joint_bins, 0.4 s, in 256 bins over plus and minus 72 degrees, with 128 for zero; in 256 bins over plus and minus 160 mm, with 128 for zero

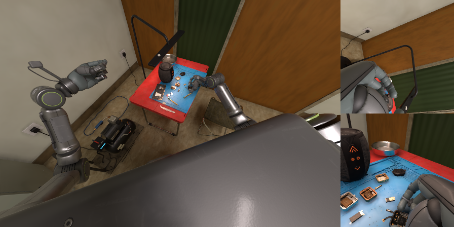R joints 12 30 101 34 -66 39, 654 -367 9, 16 44 -88, 94 -34 0, 18, tips 21 30 129, 21 79 130, 8 54 74, -12 51 67, -26 50 61. L joints 25 15 122 56 -65 95, 631 82 348, 10 -99 12, -93 -5 37, 12, tips 21 -35 128, 21 -77 129, 8 -52 88, -12 -48 79, -26 -46 71. Torso joints 380. Camera 119 -24 654, 49 -17 -85, -33 -94 0

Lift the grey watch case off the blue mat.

129 130 131 129 125 131 7 128 126 128 127 130 128 128 128 129 128 128 128 128 128 128 128 128 128 128 128 128 27 128 128 128 128 128 128 128 128 128 128 128 128 128 128 128 128
